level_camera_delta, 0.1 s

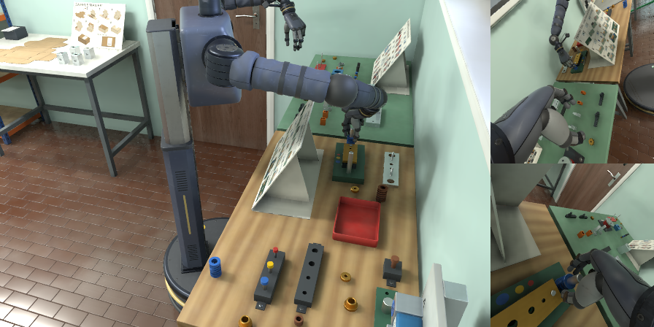R 379 794 1330, 1 100 -3, -28 3 96, 38, tips 15 20 124, 24 73 125, 6 73 125, -10 41 66, -22 39 59. L 188 579 1770, 0 100 0, -45 0 89, 57, tips 15 -11 124, 24 -82 125, 6 -83 126, -10 -40 66, -21 -40 59. Base. Camera 1672, -2 56 83, 100 4 0

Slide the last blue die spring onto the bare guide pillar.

R500469500500500500499t500499500i500500500m500499500r500500500l500500500 L500500500500500500499t500500500i500500500m500500500r500500500l500500500 B500500500
